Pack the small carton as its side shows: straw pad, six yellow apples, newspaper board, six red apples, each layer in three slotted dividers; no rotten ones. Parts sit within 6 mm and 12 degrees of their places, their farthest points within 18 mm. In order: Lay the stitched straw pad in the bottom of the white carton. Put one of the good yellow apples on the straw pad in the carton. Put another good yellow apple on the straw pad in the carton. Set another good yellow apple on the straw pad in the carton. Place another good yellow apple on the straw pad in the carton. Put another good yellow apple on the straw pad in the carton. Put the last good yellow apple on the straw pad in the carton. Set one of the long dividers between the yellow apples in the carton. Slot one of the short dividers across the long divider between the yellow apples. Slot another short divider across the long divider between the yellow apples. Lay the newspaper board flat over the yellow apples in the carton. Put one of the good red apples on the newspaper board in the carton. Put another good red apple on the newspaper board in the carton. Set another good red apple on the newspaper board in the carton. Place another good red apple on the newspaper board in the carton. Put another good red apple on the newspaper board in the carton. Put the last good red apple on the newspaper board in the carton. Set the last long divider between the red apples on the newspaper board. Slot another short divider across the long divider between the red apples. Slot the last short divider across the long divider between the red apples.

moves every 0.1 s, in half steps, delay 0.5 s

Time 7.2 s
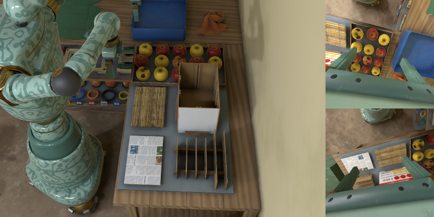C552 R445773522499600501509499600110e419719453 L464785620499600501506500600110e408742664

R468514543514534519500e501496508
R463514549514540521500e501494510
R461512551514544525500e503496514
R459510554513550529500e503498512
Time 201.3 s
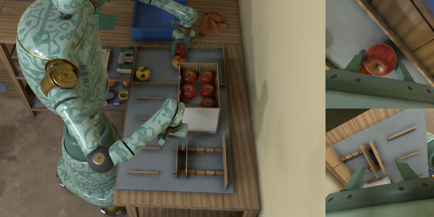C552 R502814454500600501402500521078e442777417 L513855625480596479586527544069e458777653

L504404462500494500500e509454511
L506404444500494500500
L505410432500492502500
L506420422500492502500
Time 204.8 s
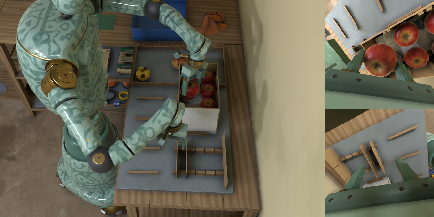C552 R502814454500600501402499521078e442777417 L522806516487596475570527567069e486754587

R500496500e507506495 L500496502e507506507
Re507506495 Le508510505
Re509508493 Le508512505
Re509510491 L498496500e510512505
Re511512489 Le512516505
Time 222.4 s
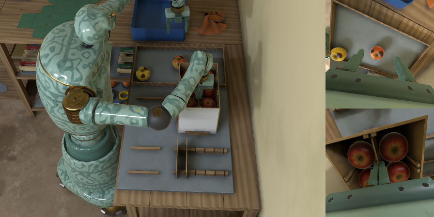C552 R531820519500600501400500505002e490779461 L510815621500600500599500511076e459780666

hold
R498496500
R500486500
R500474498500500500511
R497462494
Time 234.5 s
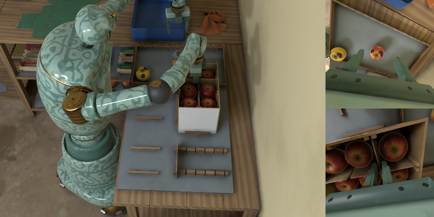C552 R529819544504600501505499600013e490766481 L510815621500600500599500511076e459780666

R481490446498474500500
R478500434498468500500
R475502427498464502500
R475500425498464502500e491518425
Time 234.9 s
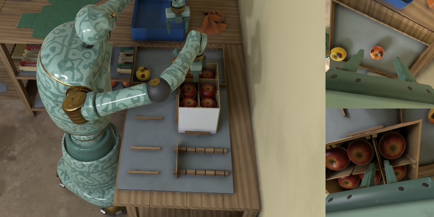C552 R529813543503600501503499600024e489763480 L510815621500600500599500511076e459780666

R477496423498464502500
R479494424500462502500
R481492424500462502500
R483492424498464502500
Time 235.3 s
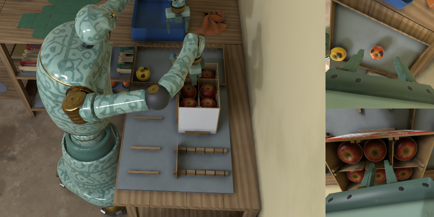C552 R525812531504600501482499598024e488763465 L510815621500600500599500511076e459780666

R483492424498464502500
R483500424498462502500
R485510424498462502500
R485522426498464502500e471538447
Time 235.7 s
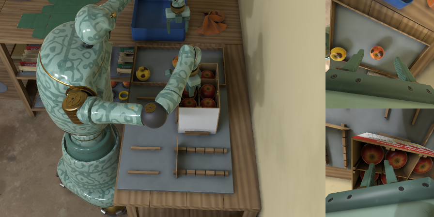C552 R520810515503600502455500589024e484767448 L510815621500600500599500511076e459780666

R483530430498464502500e469544449
R483536432498464502500e467542452
R482540434498464502500e464544454
R482542438500464502500
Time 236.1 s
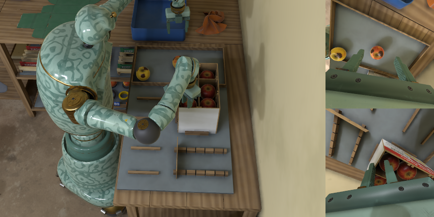C552 R517810498503600502432501573024e478771435 L510815621500600500599500511076e459780666

R480544440500464502500
R480544440498464500500
R482544442498464500500
R483544446500466502500
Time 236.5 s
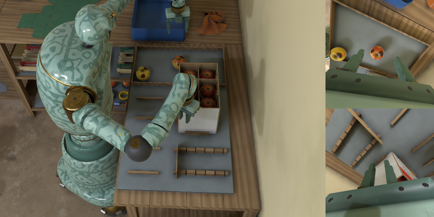C552 R514817482502600501414501551024e470781424 L510815621500600500599500511076e459780666

R484538454500470502500
R487526467500478500500
R492516479500488500500
R495506489500494500500
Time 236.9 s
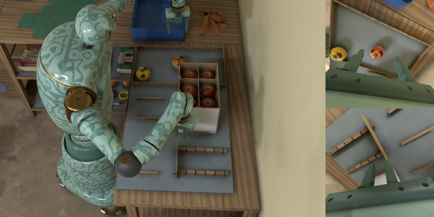C552 R510827469501600501403501526024e460790415 L510815621500600500599500511076e459780666

R498500498
hold
hold
R500510500
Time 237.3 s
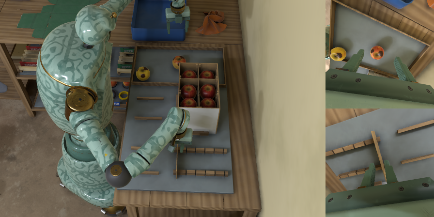C552 R507834460500600502400500506024e454794411 L510815621500600500599500511076e459780666

R502522498
R502532498
R502538498500502500500
R500534500
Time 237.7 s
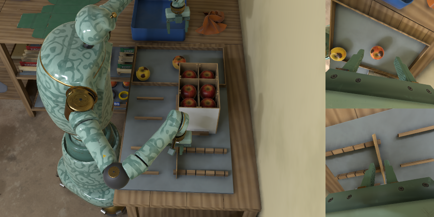C552 R507835459500600502400500504024e453794411 L510815621500600500599500511076e459780666

R498524500
R498512500
hold
hold
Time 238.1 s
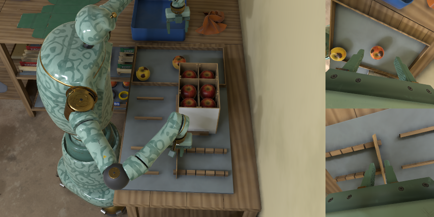C552 R507841459500600502400500505024e453798411 L510815621500600500599500511076e459780666

R498498502500500500476
hold
R500500500
hold
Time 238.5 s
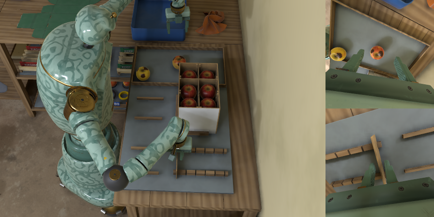C552 R507845459500600502400500505024e452799412 L510815621500600500599500511076e459780666

R500498500
R500488500
R498474500
R500458500498496500500
R502448500498492500500
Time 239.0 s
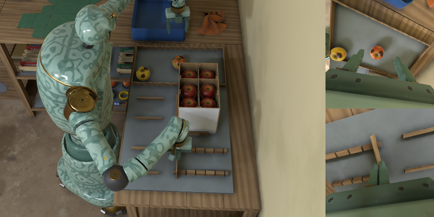C552 R507845459500600502400500505002e452799412 L510815621500600500599500511076e459780666

R514438505500482500500
R525432513500472500500
R536430520500466500500
R544432524500464498500
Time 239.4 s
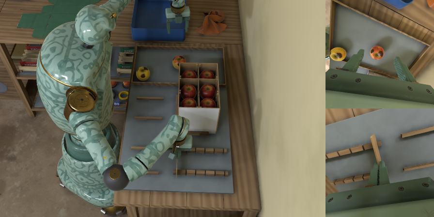C552 R507840459500600501400500504002e453797412 L510815621500600500599500511076e459780666

R548434527500464498500
R549438529500464500500e546458541
R553438529500464500500e544448545
R555440532500464498500e541446548
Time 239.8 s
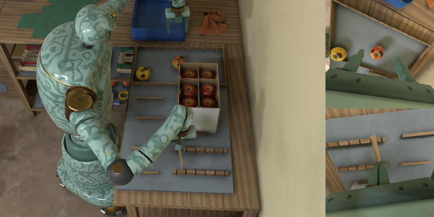C552 R513825461500600501401500485002e460790415 L510815621500600500599500511076e459780666

R555444534500464498500e541452554
R555446536500464498500e536452558
R554450540500464498500e538460566
R554452546500464498500e535458574
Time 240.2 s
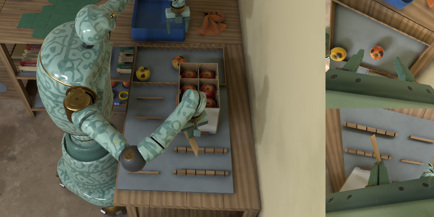C552 R524811468499600501409500458002e470780424 L510815621500600500599500511076e459780666

R549456555500464498500
R542462562500464496500
R525476573500464498500
R508488581500464498500
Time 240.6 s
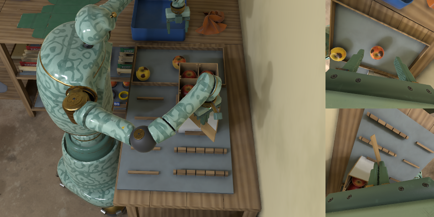C552 R536799476499600501424500434002e479770438 L510815621500600500599500511076e459780666

R492500584500464498500
R480506582500464498500
R470510579500464500500e505500527
R466512577500464500500e504498524
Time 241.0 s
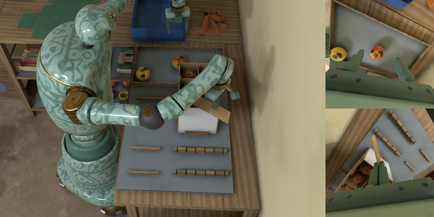C552 R545791489500600501446501416002e486764456 L510815621500600500599500511076e459780666

R467512571502466500500e506510523
R470510561502470500500e508512525
R480510542500478500500
R487504527500488500500
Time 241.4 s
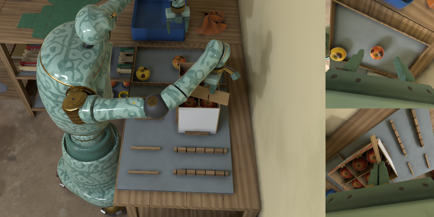C552 R541792508501600501471501404002e488764465 L510815621500600500599500511076e459780666

R491502513
hold
R500498498
hold
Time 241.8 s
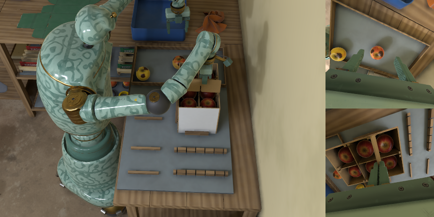C552 R535795521501600501493501400002e489766470 L510815621500600500599500511076e459780666

hold
R500504500500498500500
R502508498
R502510498
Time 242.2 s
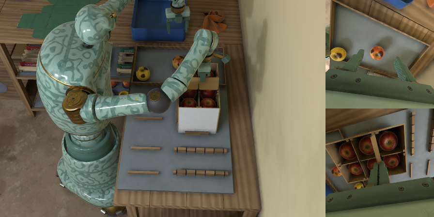C552 R534795523500600501495501400002e489766471 L510815621500600500599500511076e459780666

R500510498
R498510500
R498510500
R500510500
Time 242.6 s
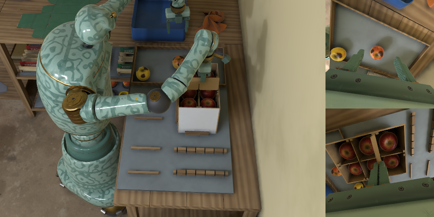C552 R535796522500600501496501400002e490767471 L510815621500600500599500511076e459780666

R500510500
R498510500
R498510500
R498506500
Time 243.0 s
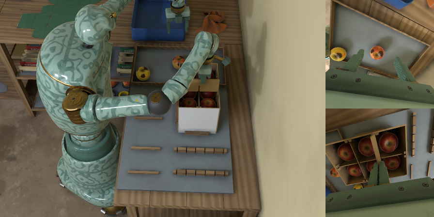C552 R535799522500600501496501400002e490769470 L510815621500600500599500511076e459780666

hold
R500500500
hold
hold
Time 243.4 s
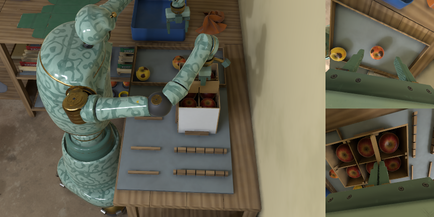C552 R535801522500600501496501400002e490770470 L510815621500600500599500511076e459780666

R498504500
R498514500
R498532500
R498550500
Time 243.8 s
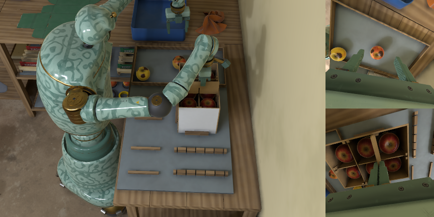C552 R535802522500600501496501400002e490771470 L510815621500600500599500511076e459780666

R498560500
R500564500
R500554500
R498540500
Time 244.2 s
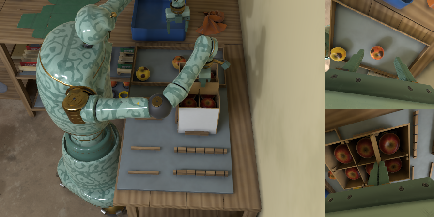C552 R535805522500600501496501400002e491773469 L510815621500600500599500511076e459780666

R498528500
R498522500
R498516500
hold
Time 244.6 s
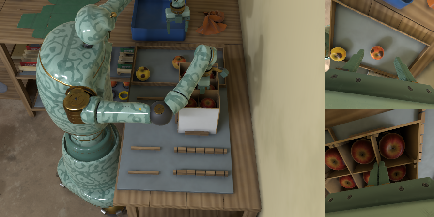C552 R535817523500600501496501400002e491782468 L510815621500600500599500511076e459780666

hold
hold
hold
hold
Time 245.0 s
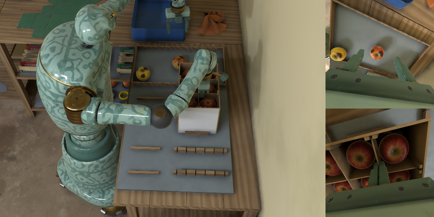C552 R535820522500600501496501400002e491785467 L510815621500600500599500511076e459780666

R498508500
R498502500498498500511
hold
R498500500500500500500
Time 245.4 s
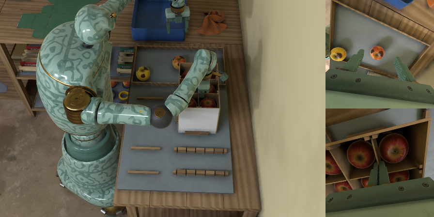C552 R535820523500600501496501400002e491785467 L510815621500600500599500511076e459780666

hold
R500496500
R500486500
R498472498500500500540
R497458494500500500540
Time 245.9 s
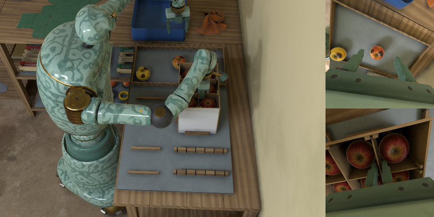C552 R535821523500600501496501400013e491785467 L510815621500600500599500511076e459780666

R491448487500500500540
R479440466500500500531
R467436444
R461436430
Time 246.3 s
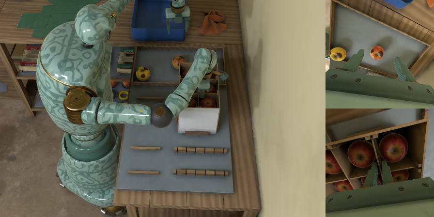C552 R535818522500600501496501400018e491782468 L510815621500600500599500511076e459780666

R461440424
R465446426e463448432
R470452433e462450442
R477464451e468460459
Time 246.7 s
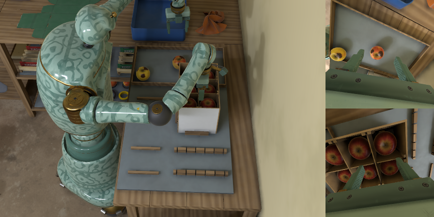C552 R531805515500600501496501400080e489773460 L510815621500600500599500511076e459780666

R487480471e480476478
R495488487
hold
R498500500
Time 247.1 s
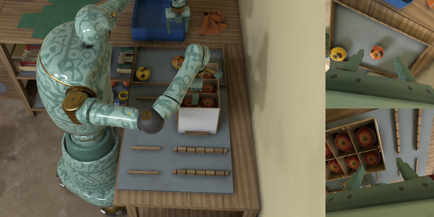C552 R524793499501600501496501400080e481762445 L510815621500600500599500511076e459780666

hold
hold
hold
hold
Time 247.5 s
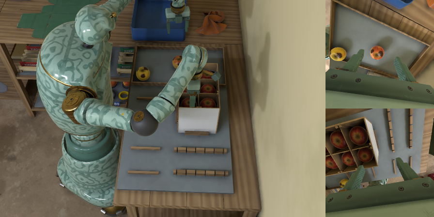C552 R522790496500600501496501400080e479759442 L510815621500600500599500511076e459780666

hold
hold
hold
hold
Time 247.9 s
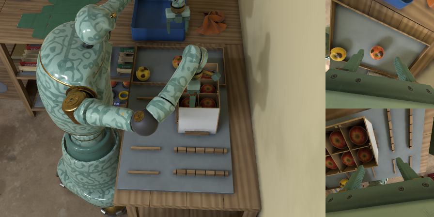C552 R522790496500600501496501400080e479759442 L510815621500600500599500511076e459780666

hold
hold
hold
hold
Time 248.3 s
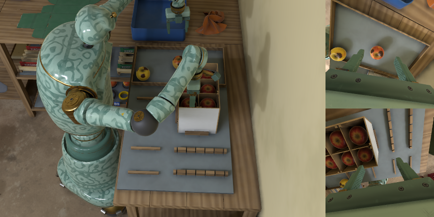C552 R522790496500600501496501400080e479759442 L510815621500600500599500511076e459780666

done
